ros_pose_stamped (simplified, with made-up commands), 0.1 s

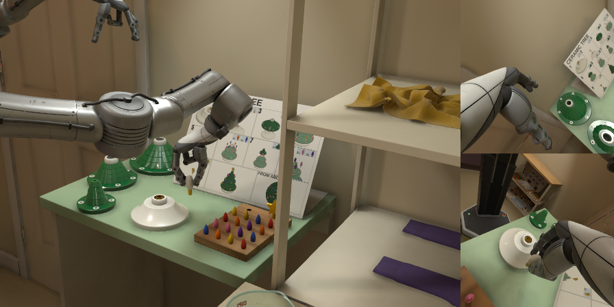R 706 -171 107, 1 0 -100, -64 77 0, 14, tips 16 35 134, 26 66 135, 7 64 135, -11 47 60. L 697 239 409, 0 0 -100, -100 0 0, 104, tips 9 10 133, 26 -112 135, 6 -113 135, -11 -44 72. Base. Camera 86 -1229 655, 54 76 -36, 82 -57 2
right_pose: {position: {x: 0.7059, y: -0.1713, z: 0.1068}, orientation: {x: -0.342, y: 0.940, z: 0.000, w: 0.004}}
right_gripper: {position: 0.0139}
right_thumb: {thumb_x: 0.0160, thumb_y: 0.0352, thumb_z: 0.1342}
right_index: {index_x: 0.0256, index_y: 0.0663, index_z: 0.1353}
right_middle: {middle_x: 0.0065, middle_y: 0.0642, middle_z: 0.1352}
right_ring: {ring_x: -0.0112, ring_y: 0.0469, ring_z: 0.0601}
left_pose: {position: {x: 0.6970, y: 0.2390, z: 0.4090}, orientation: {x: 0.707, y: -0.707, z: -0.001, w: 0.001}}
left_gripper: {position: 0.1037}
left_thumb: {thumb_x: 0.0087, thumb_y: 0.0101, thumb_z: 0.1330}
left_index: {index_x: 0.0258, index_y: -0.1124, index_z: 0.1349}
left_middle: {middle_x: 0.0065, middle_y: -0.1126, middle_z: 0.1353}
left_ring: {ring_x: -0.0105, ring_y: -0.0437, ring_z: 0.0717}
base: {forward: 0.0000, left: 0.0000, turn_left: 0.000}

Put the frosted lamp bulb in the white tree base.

right_pose: {position: {x: 0.6895, y: -0.1617, z: 0.1097}, orientation: {x: -0.417, y: 0.909, z: 0.001, w: 0.002}}
right_gripper: {position: 0.0000}
right_thumb: {thumb_x: 0.0160, thumb_y: 0.0471, thumb_z: 0.1310}
right_index: {index_x: 0.0245, index_y: 0.0600, index_z: 0.1334}
right_middle: {middle_x: 0.0064, middle_y: 0.0596, middle_z: 0.1326}
right_ring: {ring_x: -0.0110, ring_y: 0.0466, ring_z: 0.0600}
left_pose: {position: {x: 0.6971, y: 0.2389, z: 0.4090}, orientation: {x: 0.707, y: -0.707, z: 0.000, w: 0.001}}
left_thumb: {thumb_x: 0.0088, thumb_y: 0.0100, thumb_z: 0.1331}
left_index: {index_x: 0.0259, index_y: -0.1125, index_z: 0.1348}
left_ring: {ring_x: -0.0106, ring_y: -0.0437, ring_z: 0.0716}
base: {forward: 0.0002, left: -0.0002, turn_left: 0.000}
